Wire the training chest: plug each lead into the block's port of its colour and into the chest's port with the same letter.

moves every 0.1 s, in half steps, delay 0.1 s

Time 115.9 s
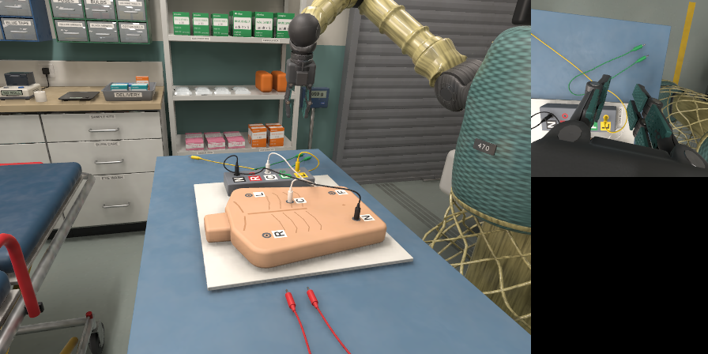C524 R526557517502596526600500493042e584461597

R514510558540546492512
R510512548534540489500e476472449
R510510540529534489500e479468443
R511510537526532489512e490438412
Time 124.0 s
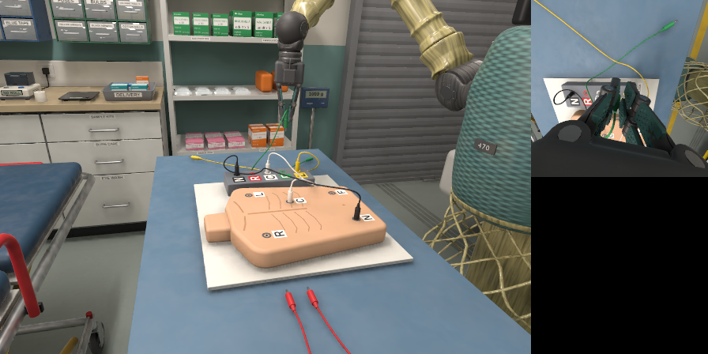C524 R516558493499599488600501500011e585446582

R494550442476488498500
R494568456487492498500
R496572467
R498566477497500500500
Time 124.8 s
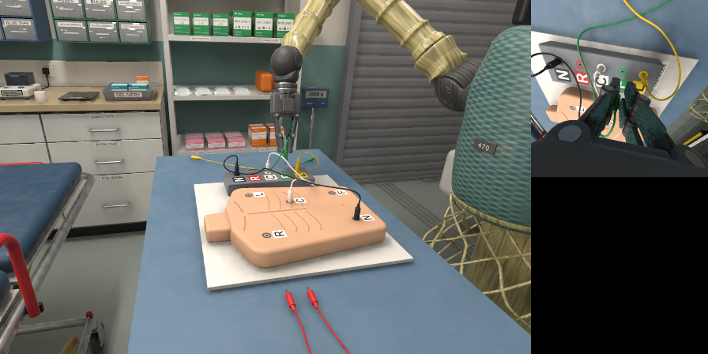C524 R515578479502596473600501509011e570457578

hold
R500502500
hold
hold
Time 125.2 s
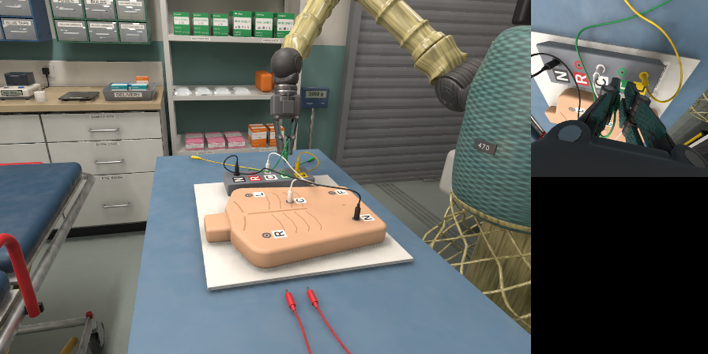C524 R515578479502596473600501509011e570457578

hold
hold
hold
R500502503
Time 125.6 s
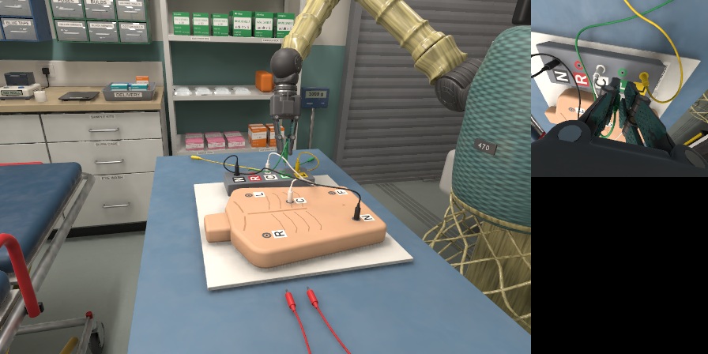C524 R515579479502596473600501509011e570457578

R500504506
R498506507
R498506507501500499500
R498506507
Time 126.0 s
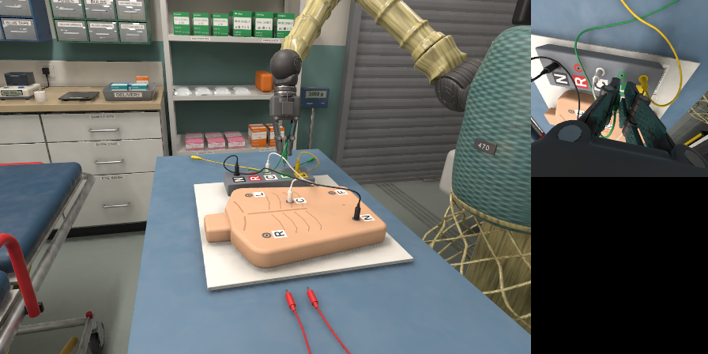C524 R514580480502596473600500509011e570457578

R500506506
R501506507
R500506508
R498506507
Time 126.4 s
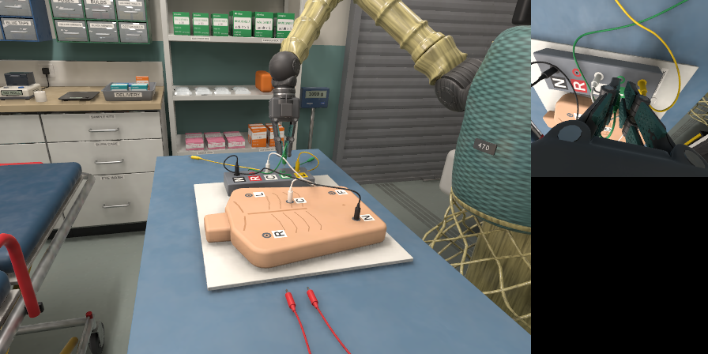C524 R514581482502596473600500509011e570458579

R498506507
R498506507
R501504507
R501504507
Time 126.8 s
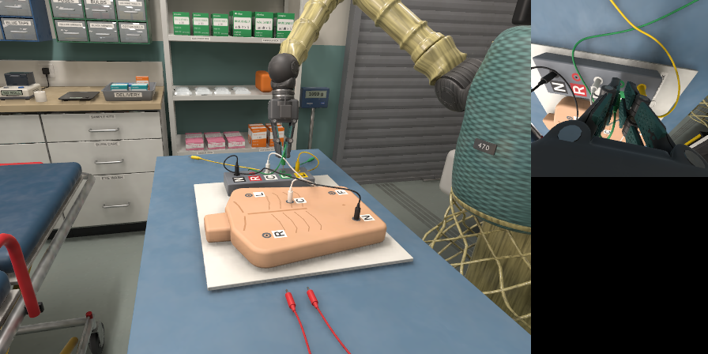C524 R514583484502596473600500509011e570459580

R498506507
R497508506
R498508504
R501508501
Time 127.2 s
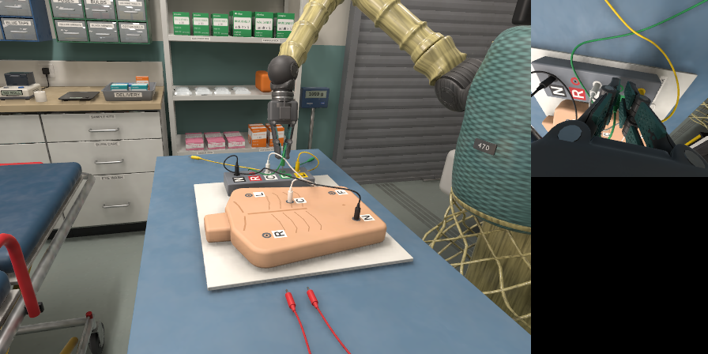C524 R513584485503596473600500509011e570460581

R501508501
R500510500
R500510500
R501510499
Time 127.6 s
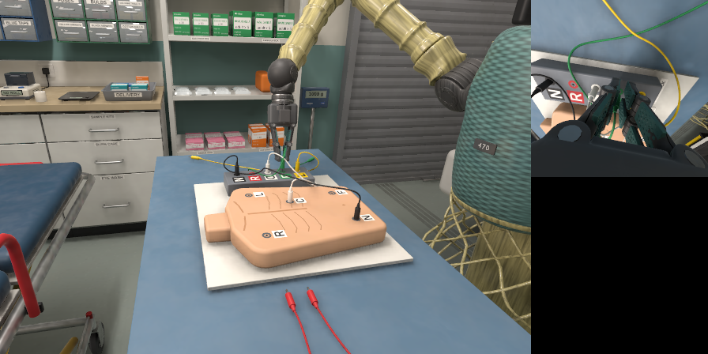C524 R513586485503596473600500509011e569461581

R501510499
hold
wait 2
R501504499
R500508500
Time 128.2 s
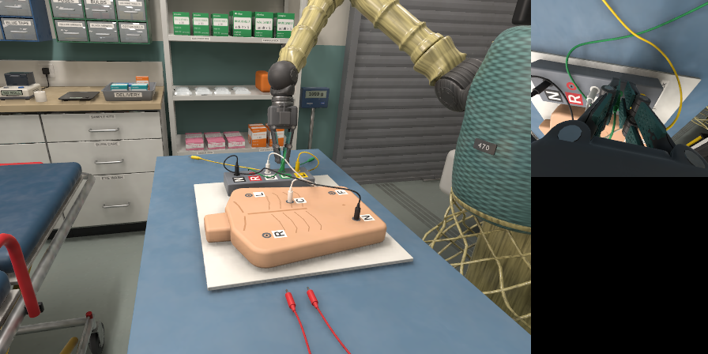C524 R514587485502596473600500509011e568461581

R500512500
R500514500
R500516500
R500516500
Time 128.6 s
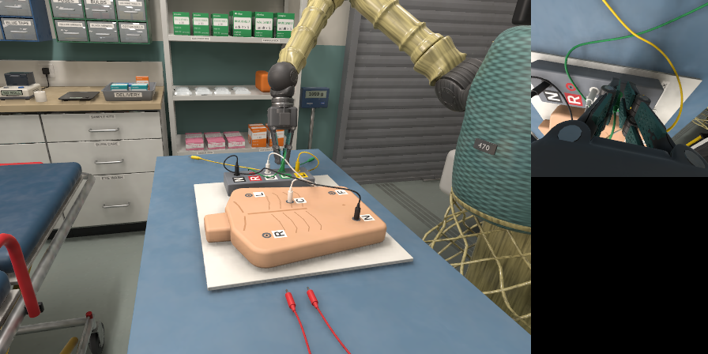C524 R514589486502596473600500509011e568462581

R500516500
R500520500
R500522500
hold
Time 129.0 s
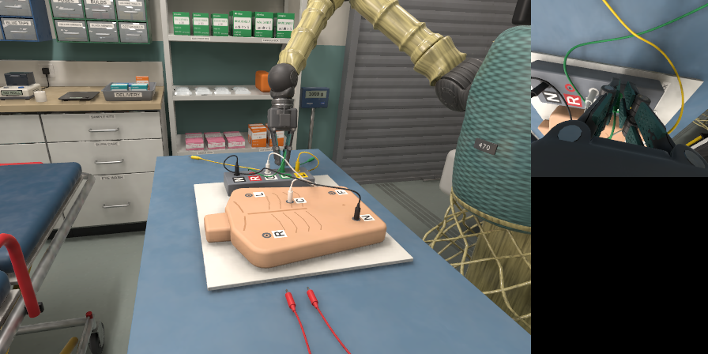C524 R514589486502596472600500509011e568463582

hold
hold
R500510500
R500500500
